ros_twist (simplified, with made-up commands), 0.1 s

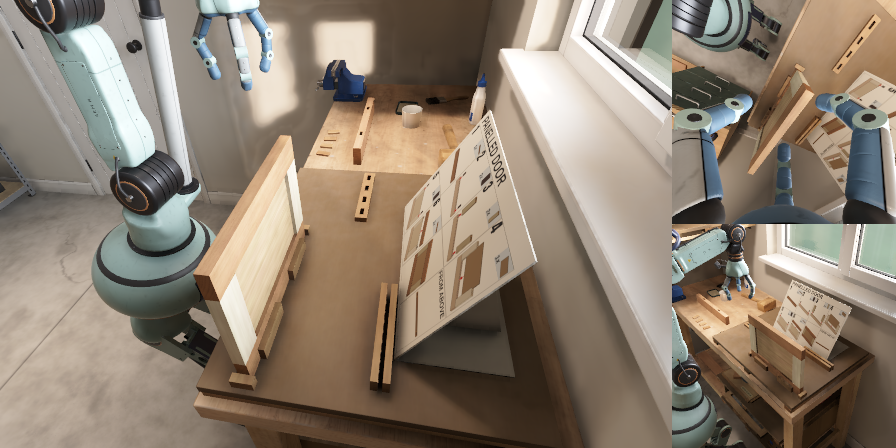R 264 -21 426, -1 -1 -100, 100 0 -1, 81, tips 0 -49 146, 42 24 147, -42 24 147. Base. Camera 552 -620 628, -18 74 -65, 98 19 -5

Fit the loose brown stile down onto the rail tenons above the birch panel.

finished: true
